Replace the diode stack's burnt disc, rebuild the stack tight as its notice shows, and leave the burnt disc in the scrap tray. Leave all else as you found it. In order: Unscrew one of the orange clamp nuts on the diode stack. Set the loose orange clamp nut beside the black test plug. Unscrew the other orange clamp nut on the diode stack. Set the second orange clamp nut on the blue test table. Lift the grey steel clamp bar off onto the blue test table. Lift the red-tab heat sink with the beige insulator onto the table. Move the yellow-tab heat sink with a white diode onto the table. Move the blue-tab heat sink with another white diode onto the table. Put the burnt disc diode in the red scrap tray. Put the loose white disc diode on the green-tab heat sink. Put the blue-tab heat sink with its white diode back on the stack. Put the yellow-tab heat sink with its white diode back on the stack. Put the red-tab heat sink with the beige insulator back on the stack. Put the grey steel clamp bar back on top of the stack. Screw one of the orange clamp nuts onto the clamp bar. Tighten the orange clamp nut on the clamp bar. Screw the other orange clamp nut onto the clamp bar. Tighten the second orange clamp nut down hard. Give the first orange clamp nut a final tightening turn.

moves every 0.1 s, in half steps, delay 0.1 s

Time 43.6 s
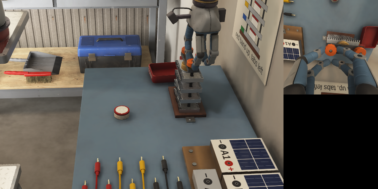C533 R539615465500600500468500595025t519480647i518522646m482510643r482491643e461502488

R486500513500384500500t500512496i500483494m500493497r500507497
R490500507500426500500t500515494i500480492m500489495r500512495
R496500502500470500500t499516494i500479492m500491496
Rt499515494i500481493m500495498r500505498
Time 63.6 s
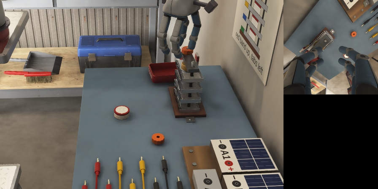C533 R526606469500600499432500426043t519471647i518529647m482529646r482471647e450490490

R530508590502600499500
R526512576502586499500
R518522553502562499500
R510532531500536500500
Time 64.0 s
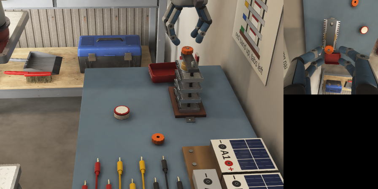C533 R532608486500600500401500484043t519471647i518529647m482529646r482471647e453492499

R505536511500518500500
R501532502
R499524498
hold
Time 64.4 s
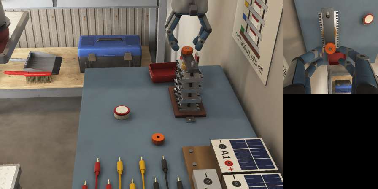C533 R532615489500600500400500496043t519471647i518529647m482529646r482471647e457495500

hold
hold
R502500499500496500500t500503500i500497500m500498500r500502500
R502500499500494500500t500506500i500494500m500495500r500505500
Rt500509500i500491500m500491500r500509500
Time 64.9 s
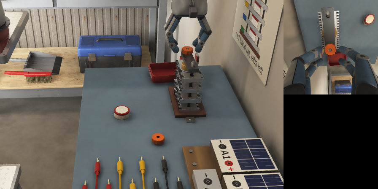C533 R533615489500600500400500495042t519471647i518529647m482529646r482472647e457495500

R499500498t500511500i500489500m500489500r500511500
Ri500489500m500488500r500511500
Rt500508497i500489496m500491497r500509497
R500502500501498502500t500523489i500467483m500474486r500527486
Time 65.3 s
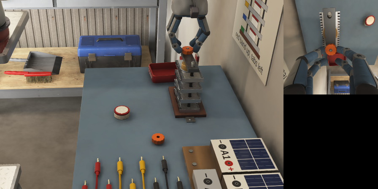C533 R533615489500600500400500493027t519479648i518522648m482518647r482482647e457495500

Rt500536479i500452467m500461472r500540471
Rt500538476i500450463m500464472r500536471
R500500500499498498500t499535481i500453470m500472482r500528481
R499500503500488500500t499533482i500454471m500473483r500527483
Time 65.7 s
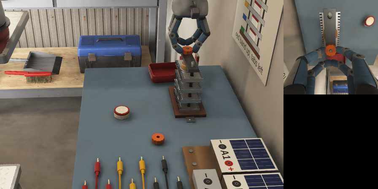C533 R533615488500600500400500492023t519481646i518520646m482505640r482496640e458496500

R495498502500478500500t499536479i500450466m500469479r500531479
R494498501500462500500t500539476i500447461m500466474r500535473
R491498500500448500500
R488498499500434500500
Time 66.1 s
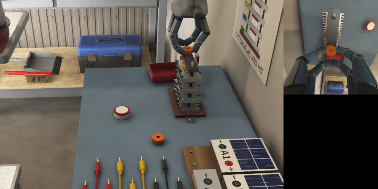C533 R532615488500600500403500477022t519481646i518520646m482505640r482496641e457496500

R489498494500420500500t499539476
R487498491500402500500
R490498487499386498500
R491498484497378499500
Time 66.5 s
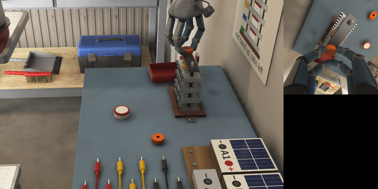C533 R530615487500600500429500429021t521482646i518519646m482505640r482496641e456494499

R494498481498376501500
R498498481498376501500
R502498481500378500500
R507498481500378500500
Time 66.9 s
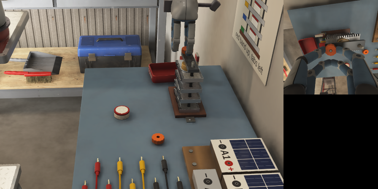C533 R529615484500600500510500400021t519482646i518519646m482505640r482496641e456494497

R510498484500378500500
R514498487499378498500
R517498488499378498500
R518498492499378498500
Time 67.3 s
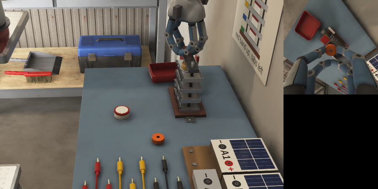C533 R531615481500600500583500443021t519482646i518519646m482505640r482496641e457495496

R519498498498378501500
R521498502498378501500
R520498504500378500500
R518498510499378498500
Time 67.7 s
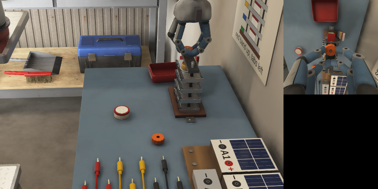C533 R534615480499600500596501527021t519482646i518519646m482505640r482496641e459498495

R515498513499378498500
R512498517500378500500
R508500518500378500500
R505498520500378500500
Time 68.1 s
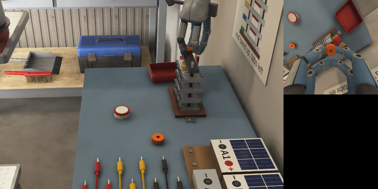C533 R537615482500600500541500591021t519482646i518519646m482505640r482496641e460499496

R500498520500378500500
R496498520500378500500
R492498517500378500500t499539476i501448461
R487498515500378500500i501448461
